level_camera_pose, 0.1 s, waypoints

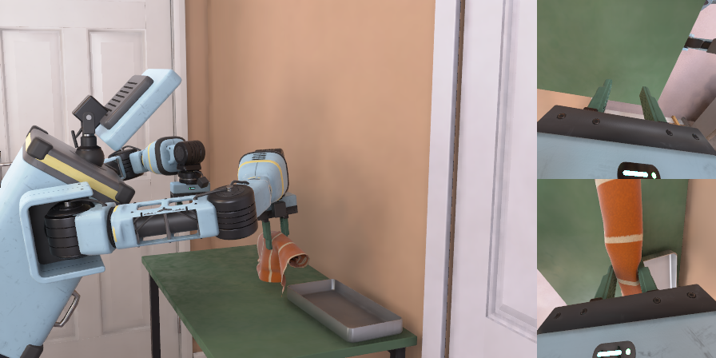R 21 444 1651, 9 100 3, 92 -10 37, 34. L -231 457 1931, 0 100 0, -94 0 -33, 50. Base. Camera 579, 0 17 99, 100 0 0
R505611663509600503592490537034 L442614733500600500406500467050 B500500500

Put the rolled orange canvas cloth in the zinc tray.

R520611653508600503592491537032 L442614733500600499406500467050 B499500500
